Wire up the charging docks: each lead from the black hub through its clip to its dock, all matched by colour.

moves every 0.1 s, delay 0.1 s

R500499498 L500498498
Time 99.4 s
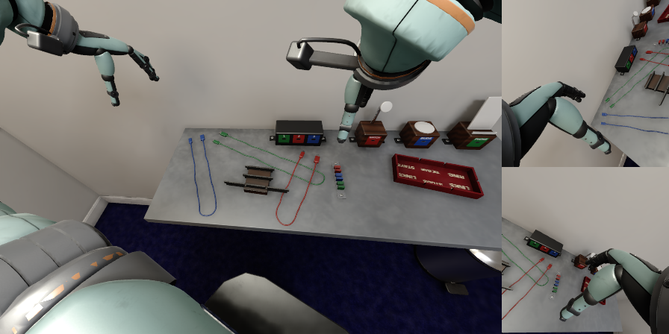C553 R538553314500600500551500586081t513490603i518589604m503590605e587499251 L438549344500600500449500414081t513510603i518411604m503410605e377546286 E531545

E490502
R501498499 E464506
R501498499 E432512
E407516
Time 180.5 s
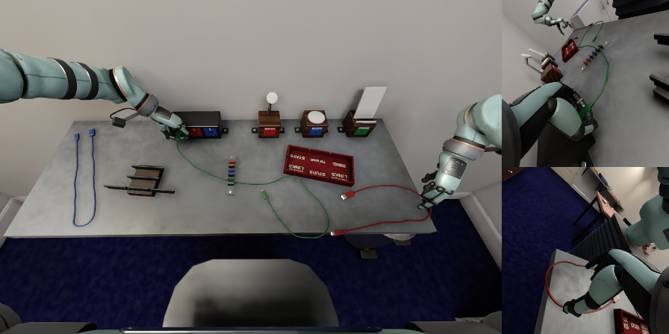C560 R613616299500600500448500414049t513497604i513581605m505536563e632558251 L444621348498600494400498506002t518469589i515448592m505462553e405534299 E500550

hold
hold
hold
hold
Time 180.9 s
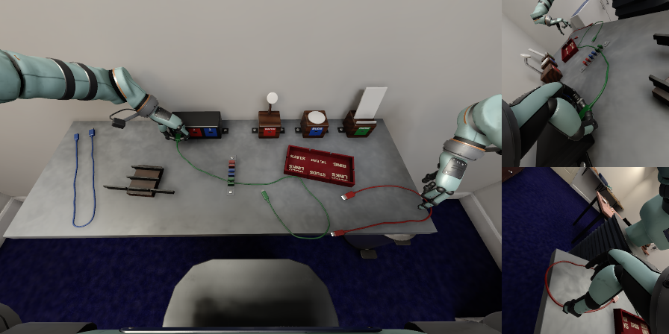C560 R613615298500600500448500414049t513497604i513581605m505536563e632558250 L444621348498600494400498506002t517469589i515448592m505462553e405534299 E500550

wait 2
L499499500501500499500t499480488i505525480
L499499500502501499500
L499499500502501498500
L499499501502501498500
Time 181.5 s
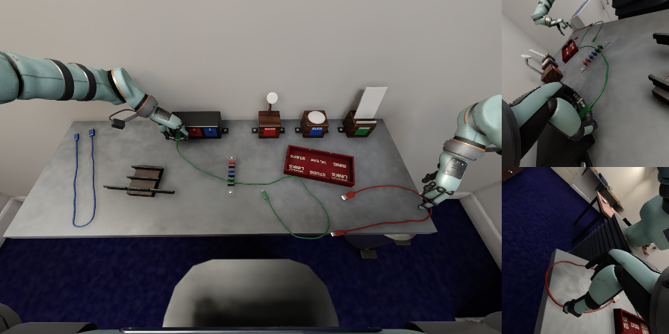C560 R613615298500600500448500414049t513497604i513581605m505536563e633558250 L444621348499600496400499507002t517469589i515448592m505462553e404534298 E500550

hold
L499499501502501499500
L499499501502501498500
L499498501502501498500
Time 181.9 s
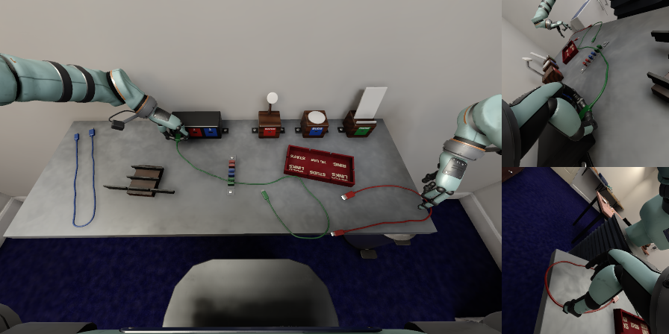C560 R613615299500600500448500414049t513497604i513581605m505536563e633558250 L444621348501600499400501508002t517469589i515448592m505462553e402535298 E500550

L499498502502500498500
L499499502502500498500
L499499502502501498500t499481489i505525479
L499499502502501499500
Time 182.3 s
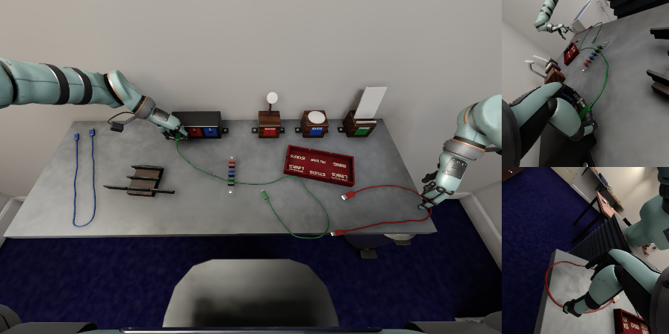C559 R613615299500600500448500414049t513497604i513581605m505536563e633558251 L444621348504600502401504509002t517469589i515448592m505462553e401536297 E500550

L499499502502501499500
L499498502503501498500
L499498503502501498500
L499498503502501498500
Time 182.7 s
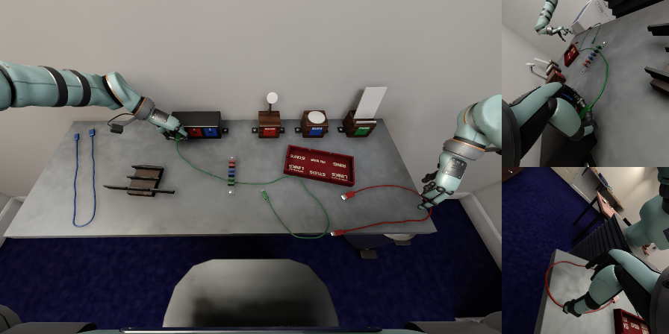C559 R613615299500600500448500414049t513497604i513581605m505536563e632558251 L444621349507600505401506511002t517470590i515448592m505462553e400536296 E500550

L499499503502501498500
L499499503502501498500
L499498504
L499498505
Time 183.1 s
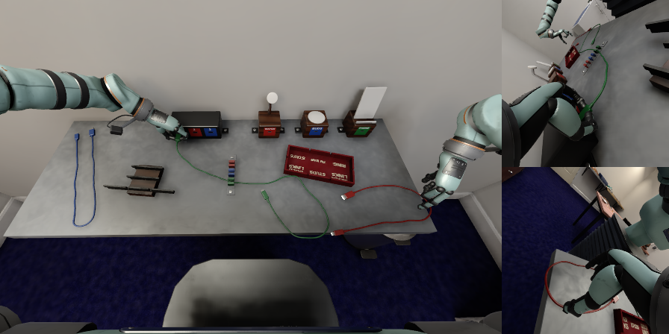C559 R613615299500600500448500414049t513497604i513581605m505536563e632558251 L444621349510599507401509513002t517470590i515448592m505462553e399537296 E500550

L499498506
L499498506
L499498507
L499499506i505524478
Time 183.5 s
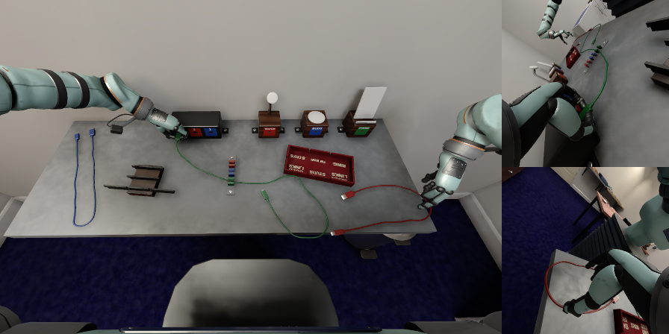C559 R613616299500600500448500414049t513497604i513581605m505536563e632558251 L444621350510599507401509513002t517470590i516448592m505462553e400538297 E500550

L499499505
L499498505
L498498506
L498499507
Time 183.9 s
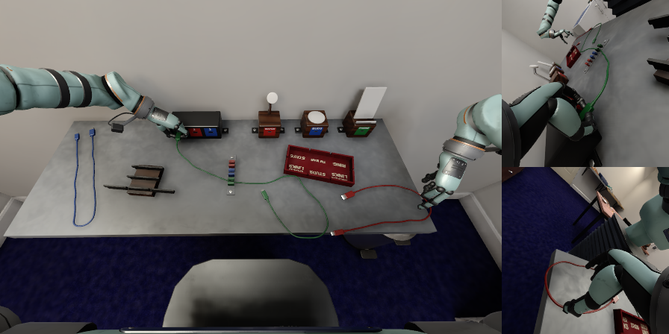C559 R613615299500600500448500414049t513497604i513581605m505536563e633558251 L444621351510599507401509513002t517470590i516448592m505462553e401539297 E500550

Lt502478485i505523483
L499498504
L499498501
L498498498
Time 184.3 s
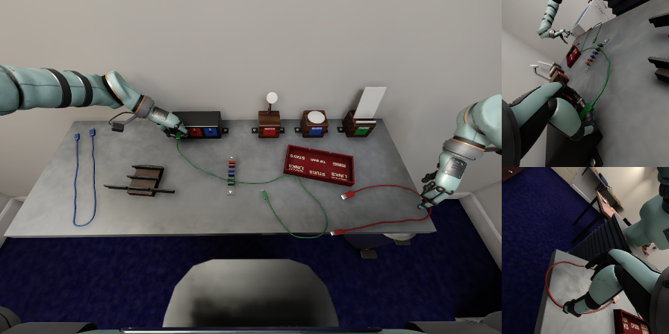C559 R613616299500600500448500414049t513497604i513581605m505536563e632558251 L444621352510599507401509513002t518470590i515448592m505462553e400539297 E500550

L498498497
hold
hold
R498487498t500502499i500497497 Lt500483489i504519487
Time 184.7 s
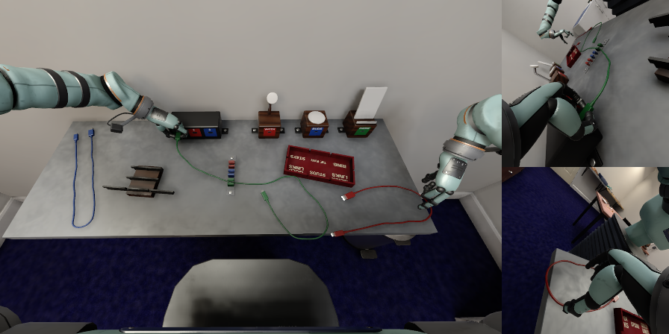C560 R613616298500600500448500414049t513497604i513581605m505536563e632558250 L444621350510599507401509513002t517469590i515448592m505462553e399538296 E500550

R495477498t500506494i500491490 L499498497t500494497i501508497
R482475496500503500500t500512487i500488487 Lt500501500i499500500
R467479494500507501500t500511488i500490490e501484500 L499497496t501501500i500499500
R458483492500510501500t501510492i501491495 L499490490t501502499i500498499
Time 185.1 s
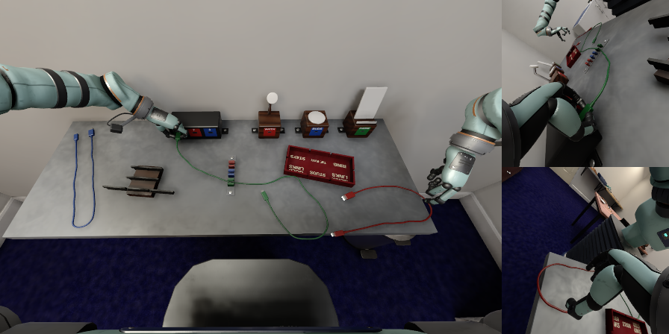C560 R608607298501600500446501416033t513507595i513569594m505536563e633551249 L444621350510599507401509513004t517471590i514446593m505462553e399537295 E500550

R454486492500511500500t501509497i501492499 L499482483500497501500t501502499i500498499
R452487491500511501500t501505499i501495500 L497478477498489503500t499506500i499495499m500500501
R452487492500511501500t500503500i500497500 L496479473496481504500t497511502i499492500m500501505
R452487492500511501500 L495482472495476504500m500501506
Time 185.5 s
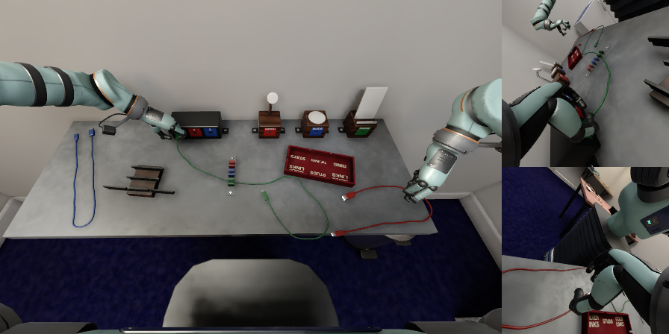C560 R588602295501600500433501426020t514516590i514561591m505536563e633549250 L443614342506600507400506501010t517475590i514443592m505463554e393526288 E500550

R452488492500510501500t500501500i500499500 L495485473495476503500m500501506
R455488493500510501500t500502500 L496488478495481503500t498503499i500499499m500500504e491482482
R459489494500510502500t500500499i500498500 L497490484496486502500m500500503e494488487
R467491495500508501500t500504499i501494498m500500498 L498494492498492501500e498493494
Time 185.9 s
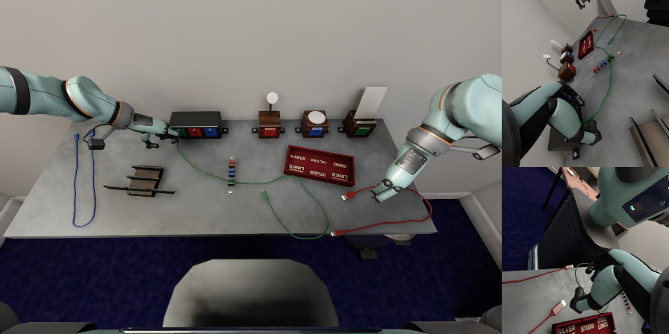C560 R568597292501600500423501437018t514518590i514560591m505536563e632553256 L441609332500600501405500469020t514483591i514438592m505464561e388517279 E500550

R476493496500505501500t500501500i500499500m500501500 L499497497499498500500
R487496498500503501500i500502501
Rm500500501
R499499498
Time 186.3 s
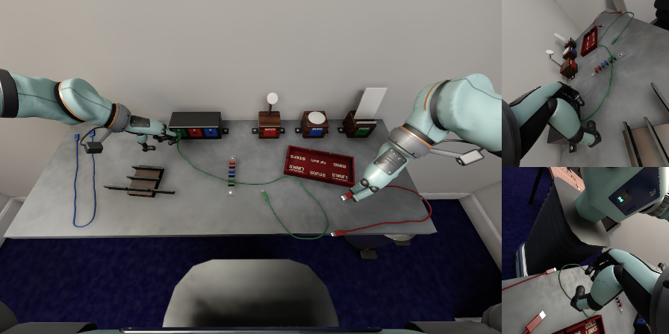C560 R560595291500600500418500442016t514519590i514559592m505537562e630555258 L441608331500600500406500465021t513484590i514438591m505464562e388517279 E500550

hold
R500498499
R499499501500501500500
R496502505500505499500
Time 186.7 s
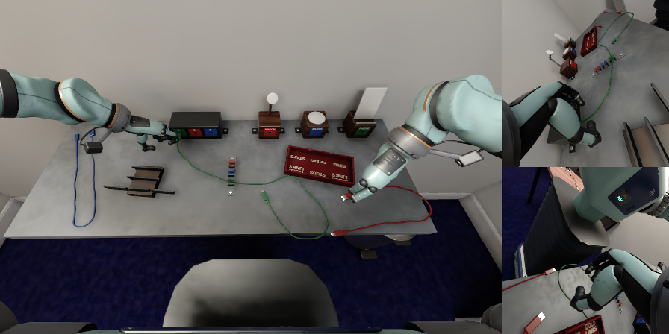C560 R559595291500600500418500442017t514519590i514560592m505536563e630555259 L441608331500600500406500465021t513484590i514438591m505464562e388517279 E500550

R491506510501509497500
R486510516502514496500e493505514
R480512522503519496500e491503518
R474514528504523496500e488503523
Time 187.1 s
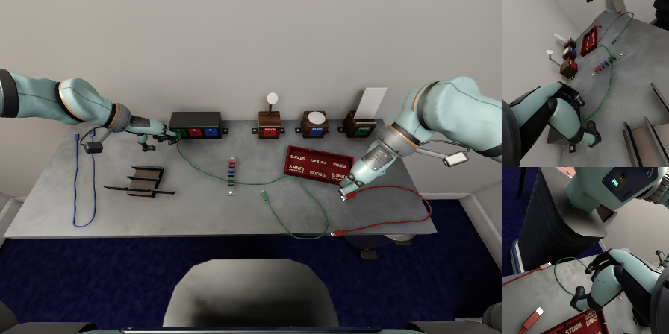C560 R555599297505600501410505457017t514519590i514560592m505536563e628557264 L441608331500600500406500465021t513484590i514438591m505464562e388517279 E500550

R468514533506525498500e485503526
R463513537509526500500e482501529
R457511539511526503500e479498531
R450508538512523507500e476495533
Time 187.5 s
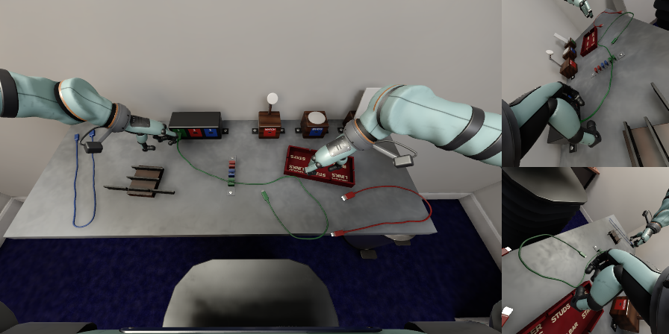C560 R541606313509599507401510494017t514519590i514560592m505536563e620557277 L441608331500600500406500465021t513484590i514438591m505464562e388517279 E500550

R444502534514519512500e471490534
R441498528514513515500e469485533
R439494518512506518500e466481532
R440492504510498518500e464477529
